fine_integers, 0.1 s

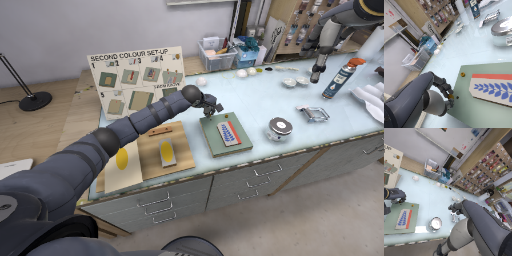R 537 -151 422, 0 0 -100, 100 0 0, 96, tips 15 -12 123, 21 106 124, 4 106 125, -13 107 122, -28 104 102. L 659 80 72, 8 -6 -100, -95 31 -9, 8, tips 15 -37 124, 24 -60 125, 6 -59 124, -10 -43 56, -22 -42 51. Base. Camera 124 19 619, 61 16 -77, 26 -97 0
53715,-15107,42210,22220,22208,-3,9600,1493,-1203,12306,2112,10564,12424,394,10632,12533,-1255,10668,12163,-2815,10435,10223,65944,8041,7168,-18240,25172,-1443,782,1544,-3682,12352,2378,-6019,12506,621,-5909,12414,-1024,-4270,5571,-2200,-4187,5082,0,0,0

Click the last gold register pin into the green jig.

53688,-15046,42222,22220,22212,2,9600,1492,-1200,12307,2112,10562,12425,393,10631,12533,-1256,10666,12164,-2816,10434,10224,66431,7126,6250,-18613,24775,-1476,0,1652,-4740,11969,2266,-5439,12328,606,-5425,12188,-1058,-4217,5626,-2156,-4175,5108,0,2,-1
